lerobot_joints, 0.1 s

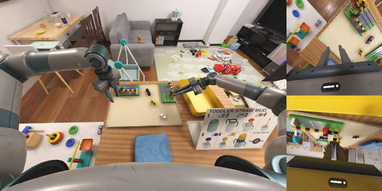R joints 61 59 -83 85 -43 57 -92, 588 -266 111, 0 82 -57, -100 0 0, 15. L joints 86 41 -84 129 -91 94 -37, 463 158 240, 0 0 -100, 81 -58 0, 39. Torso joints 719. Camera 130 -3 696, 60 -1 -80, -2 -100 0
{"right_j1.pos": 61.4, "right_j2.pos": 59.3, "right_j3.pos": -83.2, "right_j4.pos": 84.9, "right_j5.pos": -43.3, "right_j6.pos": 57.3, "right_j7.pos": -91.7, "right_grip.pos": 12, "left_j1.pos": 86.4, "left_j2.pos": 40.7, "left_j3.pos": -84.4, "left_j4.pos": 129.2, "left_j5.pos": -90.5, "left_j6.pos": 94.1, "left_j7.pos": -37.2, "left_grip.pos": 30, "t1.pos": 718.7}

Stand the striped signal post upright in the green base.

{"right_j1.pos": 61.2, "right_j2.pos": 59.2, "right_j3.pos": -83.3, "right_j4.pos": 84.6, "right_j5.pos": -43.1, "right_j6.pos": 57.2, "right_j7.pos": -92.1, "right_grip.pos": 23, "left_j1.pos": 86.3, "left_j2.pos": 40.7, "left_j3.pos": -84.4, "left_j4.pos": 129.2, "left_j5.pos": -90.6, "left_j6.pos": 94.1, "left_j7.pos": -37.2, "left_grip.pos": 30, "t1.pos": 719.0}
